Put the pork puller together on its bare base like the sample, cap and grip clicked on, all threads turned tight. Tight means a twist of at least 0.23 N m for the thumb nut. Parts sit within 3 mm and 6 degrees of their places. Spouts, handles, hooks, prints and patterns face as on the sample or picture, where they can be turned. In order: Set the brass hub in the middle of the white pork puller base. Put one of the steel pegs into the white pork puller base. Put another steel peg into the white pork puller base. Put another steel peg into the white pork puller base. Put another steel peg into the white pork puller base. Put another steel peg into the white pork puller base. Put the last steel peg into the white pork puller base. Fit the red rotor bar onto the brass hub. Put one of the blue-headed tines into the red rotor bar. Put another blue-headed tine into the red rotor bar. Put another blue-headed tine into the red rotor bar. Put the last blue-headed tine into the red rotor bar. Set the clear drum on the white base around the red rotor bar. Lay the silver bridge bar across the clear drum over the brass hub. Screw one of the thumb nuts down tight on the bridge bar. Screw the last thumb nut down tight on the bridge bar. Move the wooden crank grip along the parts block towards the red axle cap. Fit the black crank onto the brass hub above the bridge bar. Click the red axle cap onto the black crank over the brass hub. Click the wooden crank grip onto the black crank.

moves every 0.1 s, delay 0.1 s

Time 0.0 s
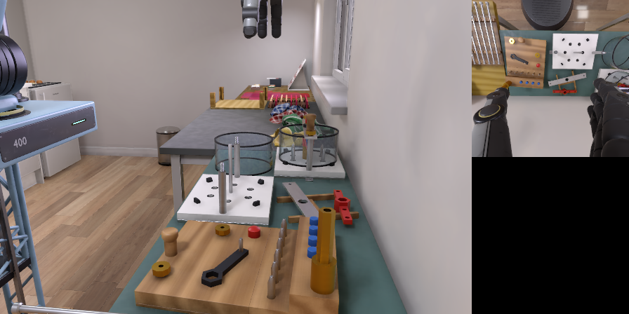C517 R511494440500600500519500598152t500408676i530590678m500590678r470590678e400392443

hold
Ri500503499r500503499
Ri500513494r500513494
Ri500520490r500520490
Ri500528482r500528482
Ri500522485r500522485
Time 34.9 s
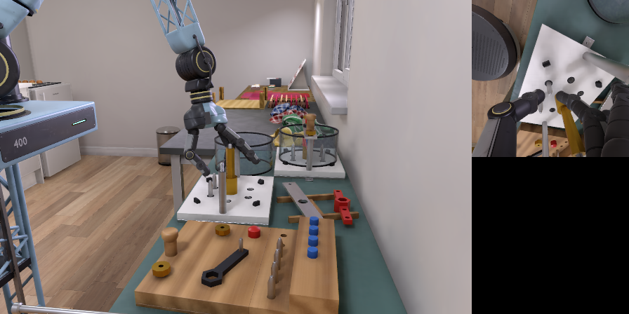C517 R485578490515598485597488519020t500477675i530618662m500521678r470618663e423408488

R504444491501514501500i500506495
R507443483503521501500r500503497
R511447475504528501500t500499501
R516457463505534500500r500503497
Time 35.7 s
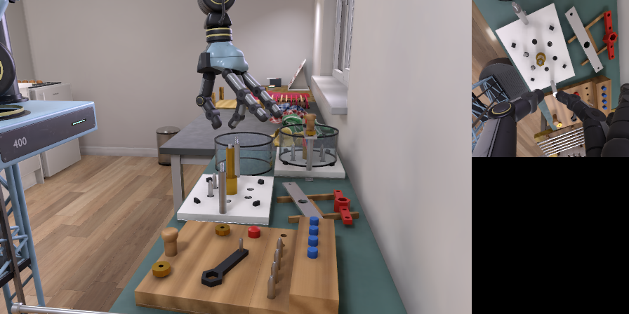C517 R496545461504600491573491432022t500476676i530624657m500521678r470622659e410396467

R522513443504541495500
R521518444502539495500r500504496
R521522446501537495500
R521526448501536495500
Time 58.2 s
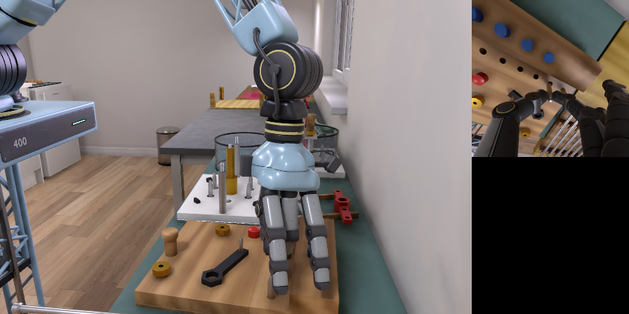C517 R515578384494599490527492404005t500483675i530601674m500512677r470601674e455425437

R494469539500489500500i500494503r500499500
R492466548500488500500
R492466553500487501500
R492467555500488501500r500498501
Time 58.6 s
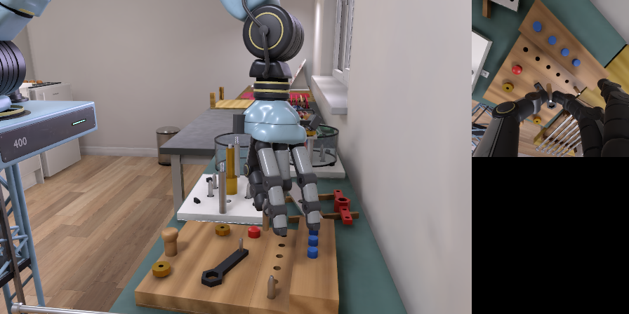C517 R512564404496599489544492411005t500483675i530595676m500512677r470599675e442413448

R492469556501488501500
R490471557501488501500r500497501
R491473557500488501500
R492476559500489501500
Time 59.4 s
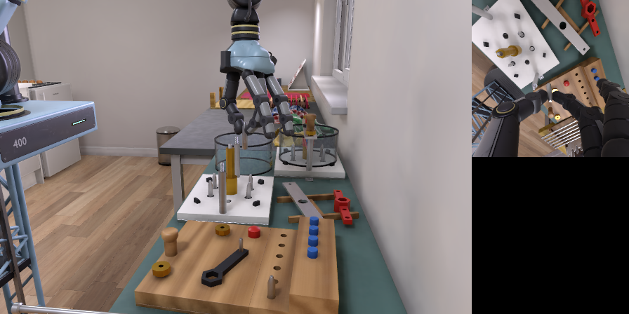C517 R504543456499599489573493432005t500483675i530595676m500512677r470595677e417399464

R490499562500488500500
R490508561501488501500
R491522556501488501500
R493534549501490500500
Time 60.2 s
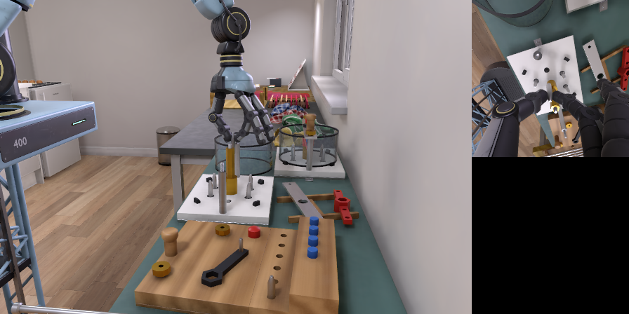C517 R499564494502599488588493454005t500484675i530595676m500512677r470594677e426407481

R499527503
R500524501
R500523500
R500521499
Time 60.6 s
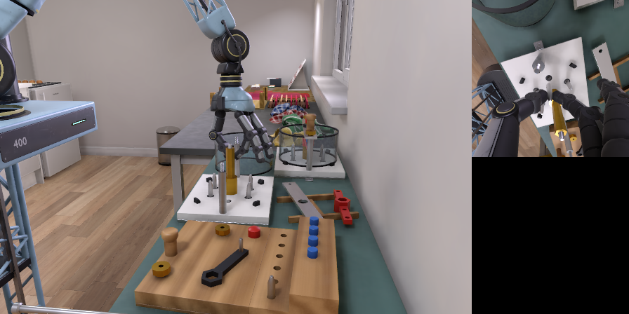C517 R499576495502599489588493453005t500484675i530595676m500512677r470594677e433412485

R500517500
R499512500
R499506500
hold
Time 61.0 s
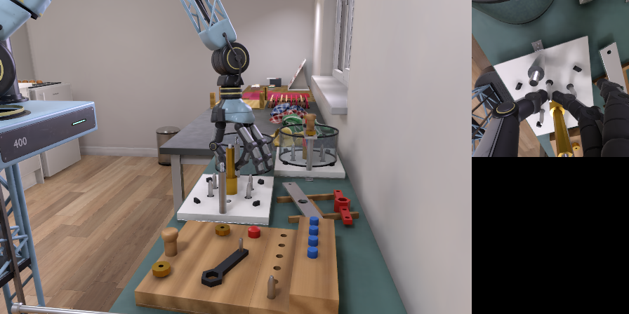C517 R498582495502599489588493453005t500484675i530595676m500512677r470594677e436415487

R500500499
hold
R500500500
hold
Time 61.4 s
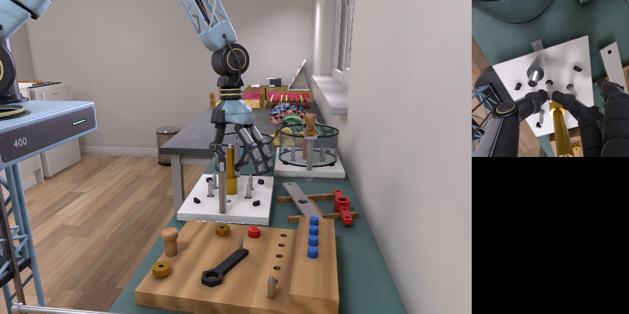C517 R498582495502599489588493453005t500484675i530595676m500512677r470594677e436415487

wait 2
R501502500499500500500
R501505500
R501508500499500500500
R501508499
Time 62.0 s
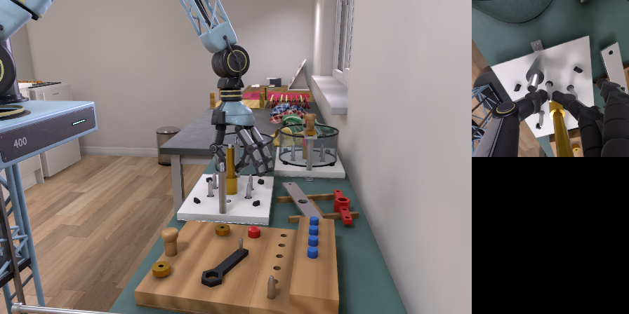C517 R499584495502599488588493453005t500484675i530595676m500512677r470594677e437417489

R500508500
R500508500
R500510500
R499511500
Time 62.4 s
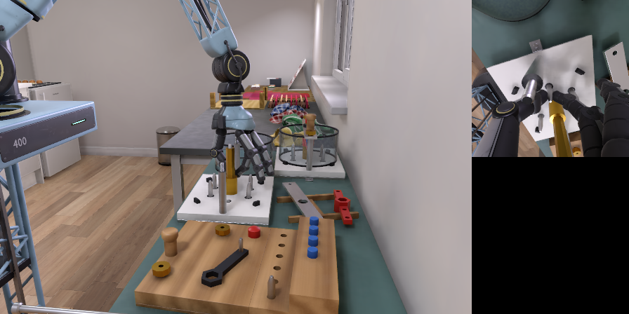C517 R499587495502599488588492453005t500484675i530595676m500512677r470594677e439419490

R499511500
R499510499
hold
R499506500
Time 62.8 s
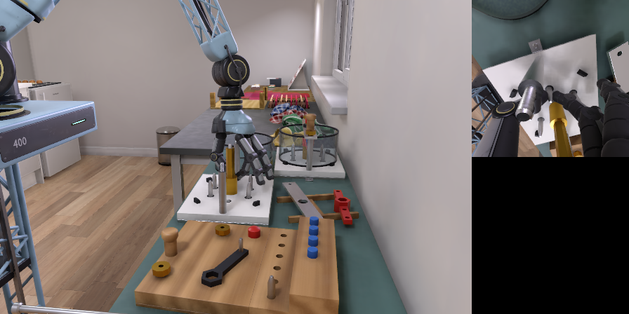C517 R499589495502599488588492453005t500485674i530595676m500513677r470594677e440420490

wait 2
R500505500t500507497m500487495
R500504500t500499500m500499500
R500503500m500500501
R500502500t500499500m500501500
hold
Rt500499500m500500499
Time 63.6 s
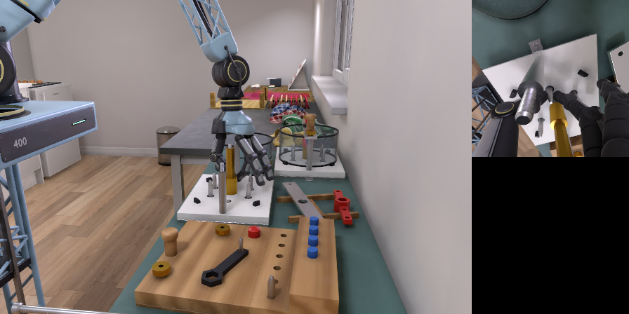C517 R499589495502599488588492453010t500483674i530595676m500515678r470594677e440420491

Rt500495500i500502499m500504499r500502499
R500499500t500496501i500510495m500503500r500510495
R500493500t500495500m500505500
R500485499t500498501i500516490m500503501r500516490
R500471499500499500500t500498501i500516490r500516490
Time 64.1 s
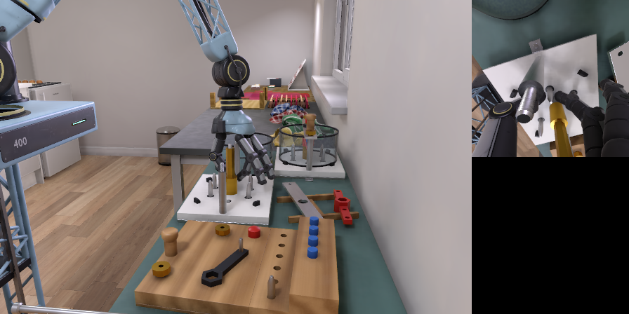C517 R499587495502599488588492453017t500478675i530603672m500519677r470603673e439418489

R500458498500496500500i500516489r500516489
R500446493500492500500i500512491m500501500r500512491
R501441486500487501500i500507494r500508493
R503443475500482501500r500506495
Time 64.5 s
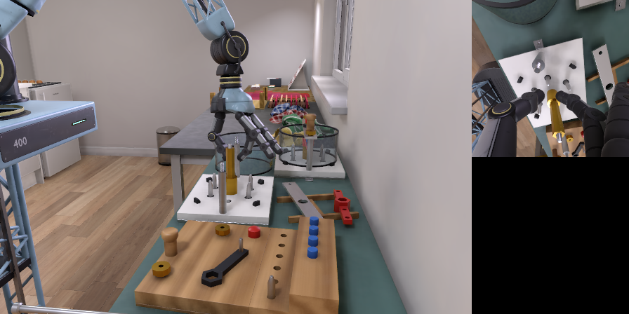C517 R499567493504599488592492461020t500477676i530620661m500521678r470620661e425406479

R504449464500478501500i500505496
R505460453500476501500
R506470447500475500500
R507482445500475500500
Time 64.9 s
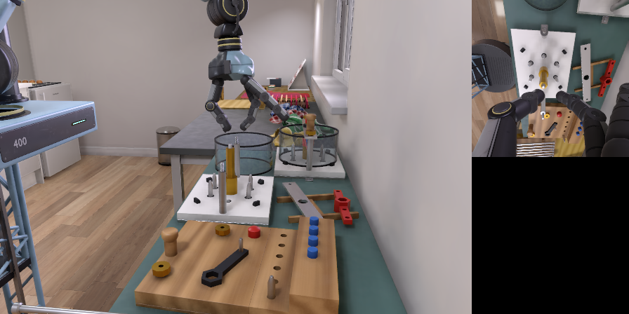C517 R501547476507599490600493494021t500477676i530624657m500521678r470625657e414397463

R506491445499475501500
R506497446499477501500
R506502447500478500500
R506504448500478500500
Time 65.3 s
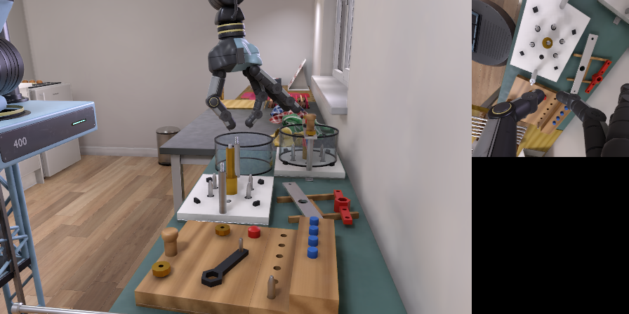C517 R504543452509599493595493531021t500477676i530625657m500521678r470625657e412396451

R506508448500479500500
R506511449500480500500
R506513449500480500500
R506514449500479500500
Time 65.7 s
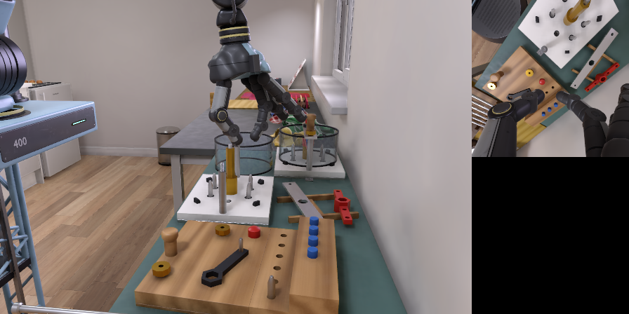C517 R506547429511599497580493559021t500477676i530625657m500521678r470625657e417398439

R506517448500479500500
R507519448500480499500
R507521448500479499500
R507525446499478500500
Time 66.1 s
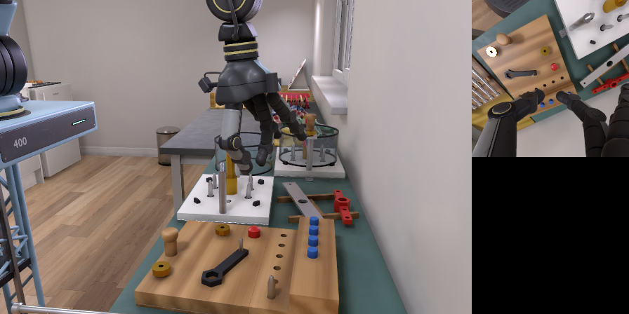C517 R509555407511599501558492581021t500477676i530625657m500521678r470625657e423404422

R506529444499478500500
R506531446500478500500
R506531450500479499500
R505529460500483499500
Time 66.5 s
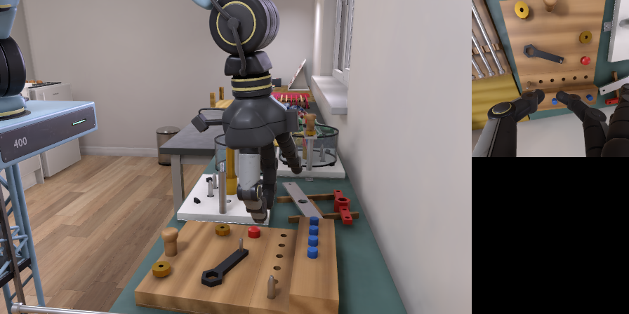C517 R512568383510599505527493596021t500477676i530625657m500521678r470625657e430416401

R504527471500488499500
R502521482499494499500
R501514491
R500507498
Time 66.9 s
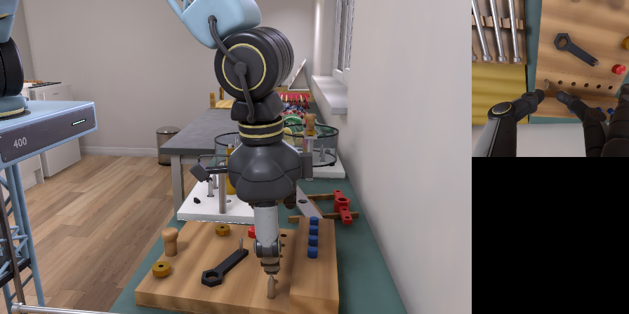C517 R513579371510599506512493599021t500477676i530625657m500521678r470625657e433424391

hold
hold
hold
hold
R500505500
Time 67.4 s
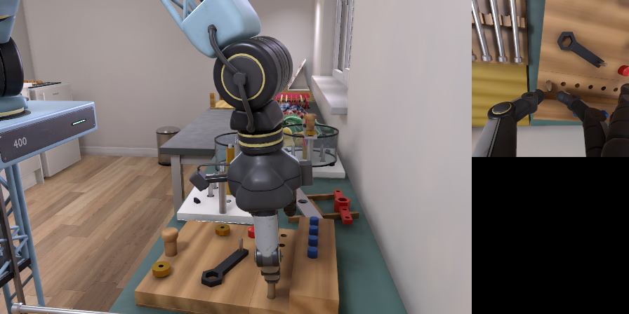C517 R513580371510599506513493599021t500477676i530625657m500521678r470625657e433424391

R500510500t500502500m500499500
R500515500t500505500m500496500
R499517500
R499515500t500505500m500496500
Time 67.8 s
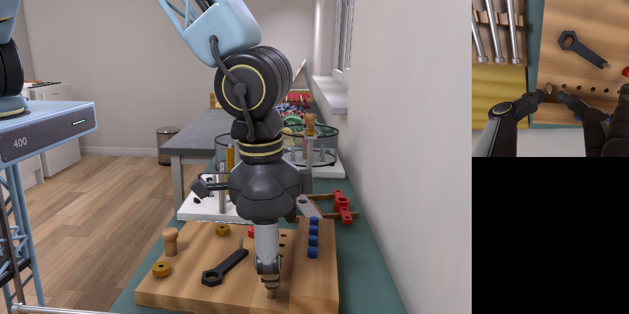C517 R513585371510599506513493599017t500479676i530625657m500519678r470625657e436427390

R500512500t500505500m500496500
R500506500t500505500m500496500
Rt500505500m500496500
Rt500502499i500499500m500496499
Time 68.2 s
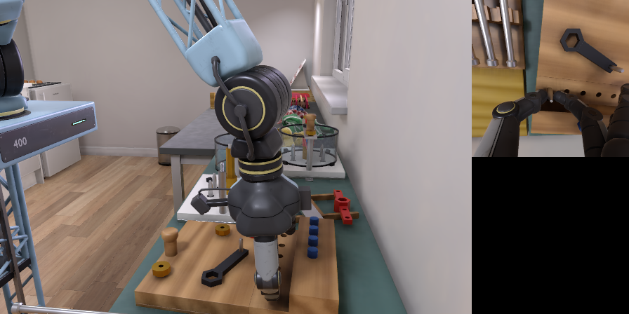C517 R513589371510599505513493599009t500484676i530625657m500516678r470625657e438429389

Rt500508496i500496504m500486494r500496504
Rt500514493i500493506m500477489r500493506
Rt500516492i500492506m500475487r500493506
Rt500516493i500492506m500475488r500492506
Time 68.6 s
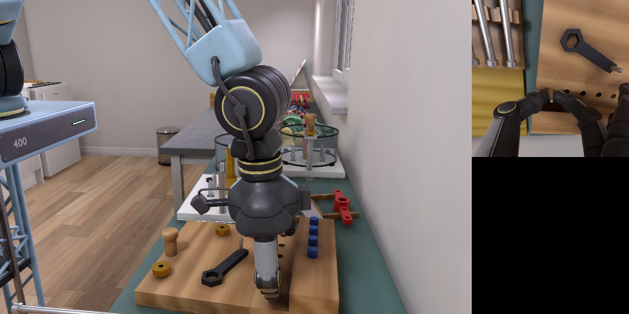C517 R513589371510599505513493599006t500485675i530620661m500514677r470620661e438429389

Ri500492506r500492506
R500498500i500492505r500492506
R500493500i500492505r500492505
R500487500i500492505r500492505
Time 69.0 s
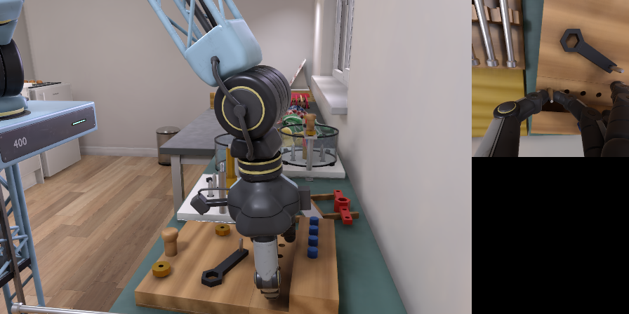C517 R513588371510599505513493599005t500485675i530610668m500514677r470612667e437428389

R499480501500499501500i500492505r500492505
R499476503500497501500i500492505r500492505e491486509
R498471511500491500500i500492504e487483511
R496467522500486500500
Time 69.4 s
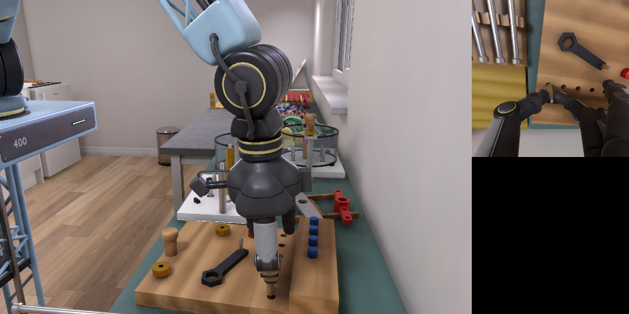C517 R513579372509599506509494599005t500485675i530601674m500514677r470602673e433422393

R493463534500483500500
R492461544500481500500i500497501
R491463550501481501500
R490466552501481501500
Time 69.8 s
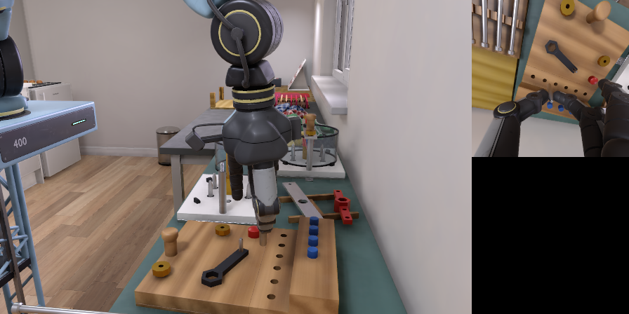C517 R509563388508599508482494598005t500485675i530596676m500514677r470600675e423411401

R490470554501481500500
R490472556501480500500
R489476557500480501500
R489480559500480501500
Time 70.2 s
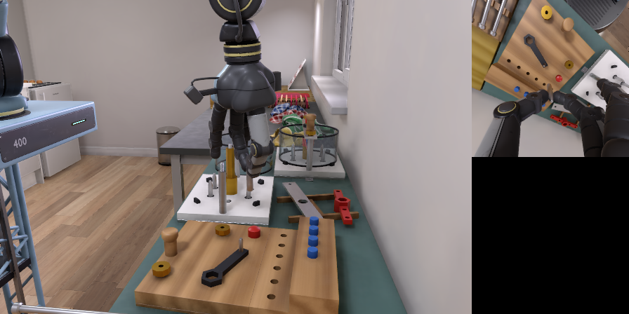C517 R505550412505599510454494589005t500485675i530595676m500514677r470600675e415403412

R489486561501480501500
R488492561501480501500
R489503561501480500500
R490513559501481500500
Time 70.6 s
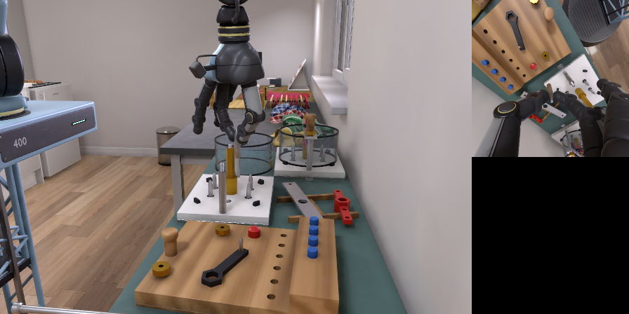C517 R500545439501599510430494571005t500485675i530595676m500514677r470600675e413400420

R490525552501483501500
R492534542501485501500
R494538531501489500500
R496537520501493499500
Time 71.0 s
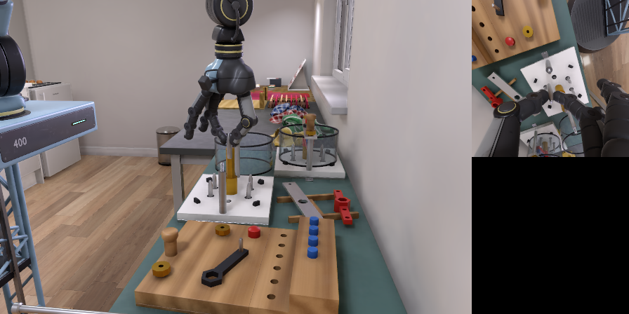C517 R496557460498599510415493551005t500485675i530595676m500514677r470600675e426405422

R498532511501496499500
R498527507501498500500
R499524504e518510505
R499521503e516509506
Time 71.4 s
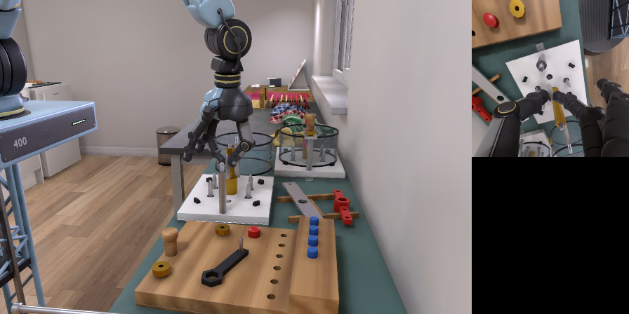C517 R495571465497599511412493546005t500485675i530595676m500514677r470600675e436411423

R500518502
R500516500
R499513500
R499510500
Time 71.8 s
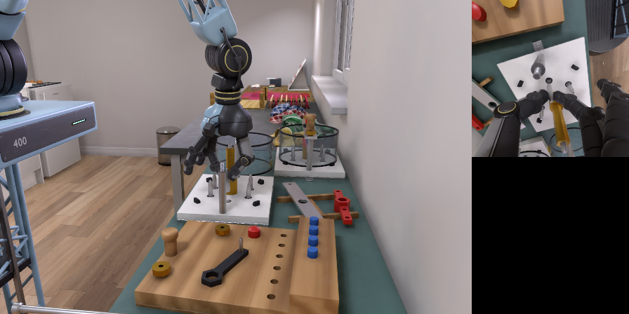C517 R495579466497599511412492547005t500485675i530595676m500514677r470600675e441415424

R500506500
hold
hold
hold
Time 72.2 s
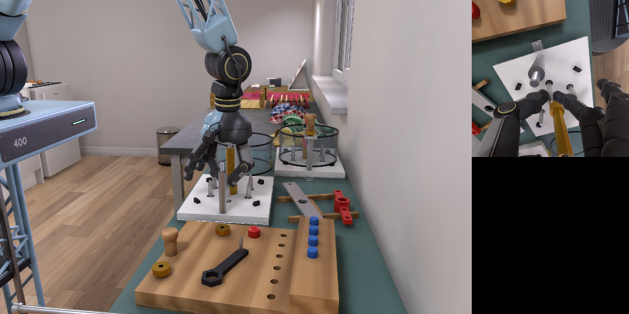C517 R495582466498599511412493547005t500485675i530595676m500514677r470600675e443416424

hold
R500502499501500501500
R500505499502500502500
R501508499
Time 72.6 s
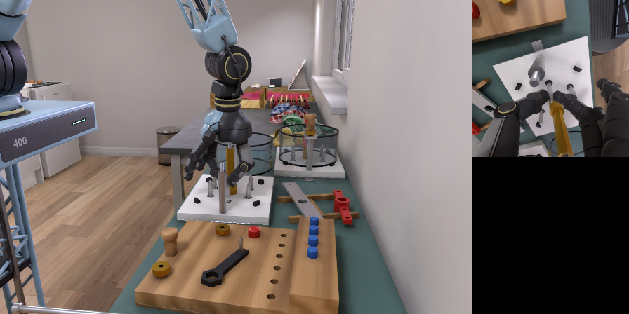C517 R495582466497599512412491546005t500485675i530595676m500514677r470600675e444417422

R500509500501500501500
R499509501
R500509500
R500509500
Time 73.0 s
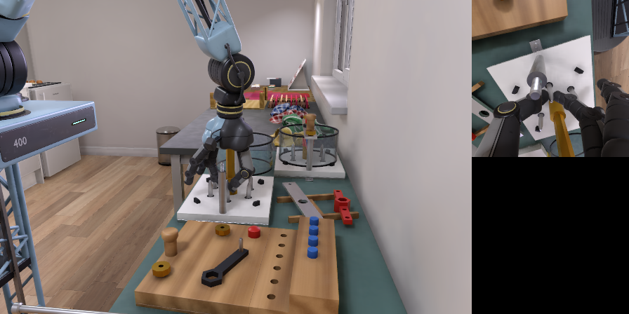C517 R495586466495599513412490546005t500486675i530595676m500514677r470600675e447420421

R499510500
R499510499
R499509499
R500506500
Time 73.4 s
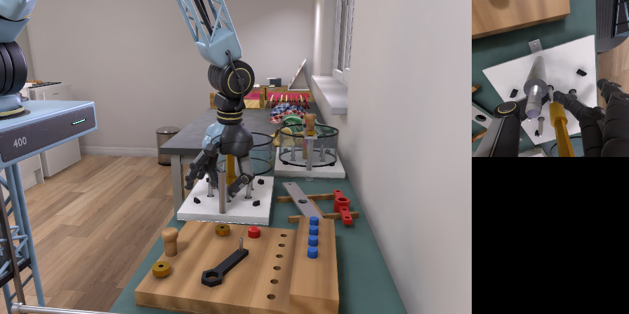C517 R495589465495599513412490546005t500486675i530595676m500514677r470600675e449422422

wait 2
Rt500511496m500481492
R499503499t500504499m500493498
R499502499t500499500m500500501
R499502500m500501500
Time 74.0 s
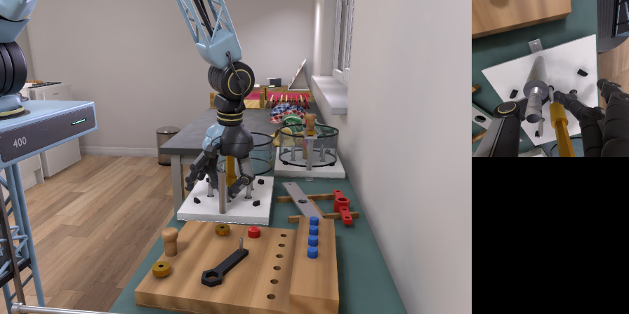C517 R495589466496599513412490546007t500485675i530595676m500515678r470600675e449422422

Rt500499500
Rt500499500m500500499
Rt500497500m500502500
R500499500t500498500i500502499m500501500r500502499
R500493500t500494500i500505497m500505500r500505497
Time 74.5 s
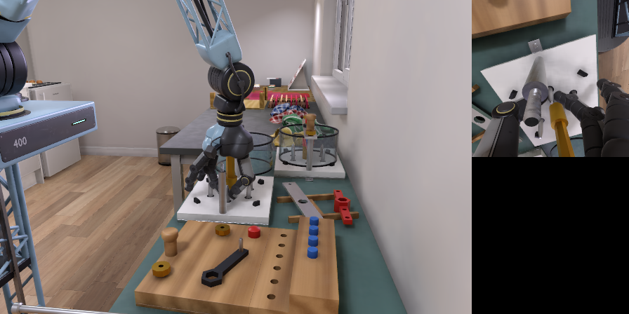C517 R495589466495599513412490546011t500482675i530595676m500517678r470600675e449422422

R501484499t500491500i500517491m500508500r500513492
R504471499500501499500t500488500i500520488m500511500r500514491
R511460499500502499500t500487500i500517490m500512500r500514491
R526455498501503499500t500489500i500513491m500510500r500511491
